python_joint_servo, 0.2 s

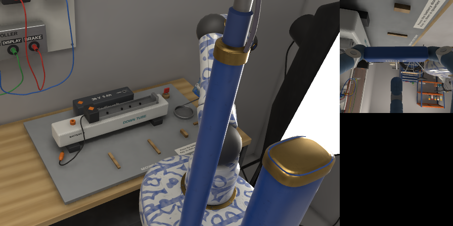R joints 20 53 -42 82 48 105 125, 418 -212 1007, -8 72 -69, -94 17 29, 69, tips 0 -53 146, 43 27 146, -21 12 143. Torso joints 582. Base. Camera -475 548 1797, 65 -46 -61, -50 -86 11
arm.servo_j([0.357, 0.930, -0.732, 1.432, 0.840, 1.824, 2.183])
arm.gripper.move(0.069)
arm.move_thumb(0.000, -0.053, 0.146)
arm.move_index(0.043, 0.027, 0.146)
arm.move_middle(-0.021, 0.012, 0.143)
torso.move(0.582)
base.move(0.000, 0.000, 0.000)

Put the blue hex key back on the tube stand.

arm.servo_j([0.373, 0.975, -0.750, 1.413, 0.854, 1.816, 2.300])
arm.gripper.move(0.053)
arm.move_thumb(0.000, -0.036, 0.145)
arm.move_index(0.028, 0.006, 0.142)
arm.move_middle(-0.020, 0.012, 0.143)
